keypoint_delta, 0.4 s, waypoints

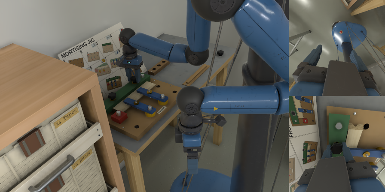R -128 718 1153, 0 100 0, 92 0 -38, 36. L 74 671 587, 0 100 0, 6 0 100, 94. Base. Camera 1596, -6 58 81, 99 11 0

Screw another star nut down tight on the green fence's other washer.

R500500500509500501490500500 B500500500
